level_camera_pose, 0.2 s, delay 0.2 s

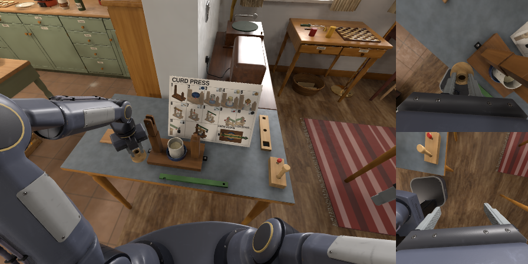R 498 429 144, 0 100 0, 99 0 10, 103. L -243 573 371, -1 100 1, 86 0 51, 27. Base. Head -6 50. Camera 711, 0 77 64, 100 0 0
R624607286500600500599500510103 L439643343499600501586500551027 B500500500 E500500

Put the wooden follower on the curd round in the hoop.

L462637340500600500583500556000
